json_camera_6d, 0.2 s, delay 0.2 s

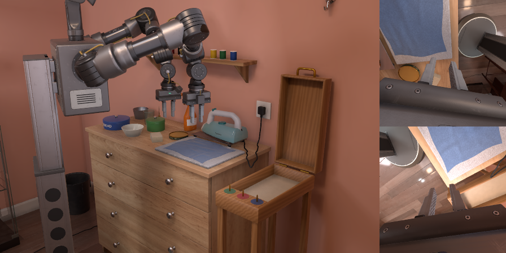R 29 -29 1656, 1 96 28, 90 -13 42, 29. L -99 -57 1837, 0 96 28, -91 12 -41, 29. Base. Camera 1519, -2 -96 -29
{"right": {"position": [0.029, -0.029, 1.656], "rotation": [-0.436, -0.251, 0.864, 0.900, -0.128, 0.417], "gripper": 0.029}, "left": {"position": [-0.099, -0.057, 1.837], "rotation": [0.423, 0.253, -0.870, -0.906, 0.123, -0.405], "gripper": 0.029}, "base": [0.000, 0.000, 0.000]}

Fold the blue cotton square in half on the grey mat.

{"right": {"position": [0.046, 0.050, 1.695], "rotation": [-0.663, -0.199, 0.722, 0.748, -0.204, 0.631], "gripper": 0.029}, "left": {"position": [-0.104, 0.004, 1.863], "rotation": [0.659, 0.201, -0.725, -0.752, 0.203, -0.627], "gripper": 0.029}, "base": [0.000, 0.000, 0.000]}
